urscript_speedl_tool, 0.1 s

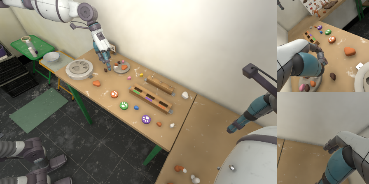R 368 343 174, 0 100 0, 87 0 50, 119, tips 21 -14 152, 30 130 154, 6 130 155. L -162 532 619, 2 100 -2, -69 3 72, 0, tips 45 -96 117, 40 -136 150, 8 -50 80. Base. Camera 610, 7 80 59, 100 -8 0

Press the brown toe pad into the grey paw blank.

speedl(in_tool([0.000, 0.000, 0.000, 0.00, 0.00, 0.00]), a=5) # right
rq_move(0) # right
set_thumb([0.000, 0.000, 0.000]) # right
set_index([0.000, 0.000, 0.000]) # right
set_middle([0.000, 0.000, 0.000]) # right
speedl(in_tool([0.018, -0.028, -0.006, 0.00, 0.00, 0.00]), a=5) # left
rq_move(255) # left
set_thumb([0.000, 0.000, 0.000]) # left
set_index([0.000, 0.000, 0.000]) # left
set_middle([0.000, 0.000, 0.000]) # left
set_base([0.000, 0.000, 0.00])
